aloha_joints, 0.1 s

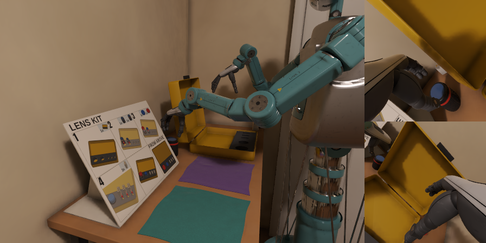R joints 40 24 -22 129 26 -115 34, 455 -193 281, 0 0 -100, 100 5 0, 96, tips 15 -12 123, 21 106 124, 4 106 125. L joints 49 11 -41 68 23 -51 15, 645 80 118, 17 -7 -98, -92 35 -19, 64, tips 15 -10 125, 21 -88 126, 4 -90 125. Torso joints 359. Base. Camera 302 996 407, 30 -92 -24, -95 -31 0
[0.855, 0.187, -0.719, 1.181, 0.406, -0.889, 0.258, 0.67, 0.015, -0.010, 0.125, 0.021, -0.088, 0.126, 0.004, -0.090, 0.125, 0.698, 0.423, -0.376, 2.259, 0.449, -2.006, 0.586, 1.00, 0.015, -0.012, 0.123, 0.021, 0.106, 0.124, 0.004, 0.106, 0.125, 0.359, 0.000, 0.000, 0.000]

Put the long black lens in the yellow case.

[0.860, 0.179, -0.721, 1.133, 0.436, -0.828, 0.215, 0.74, 0.015, -0.004, 0.124, 0.021, -0.090, 0.125, 0.004, -0.089, 0.125, 0.697, 0.424, -0.376, 2.260, 0.449, -2.005, 0.586, 1.00, 0.015, -0.012, 0.123, 0.021, 0.106, 0.124, 0.004, 0.106, 0.125, 0.359, 0.000, 0.000, 0.000]
